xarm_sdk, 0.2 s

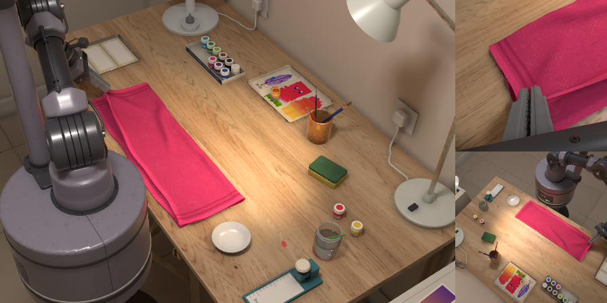R 294 474 62, 57 -22 -79, -36 -93 0, 3. Camera -266 -1028 1321, 40 59 -70, 84 -55 2
arm.set_servo_cartesian([293.7, 473.5, 62.1, 179.8, -37.5, -21.1])
arm.set_gripper_position(25)

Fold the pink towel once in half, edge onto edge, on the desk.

arm.set_servo_cartesian([290.0, 475.1, 40.9, 180.3, -36.9, -21.6])
arm.set_gripper_position(31)
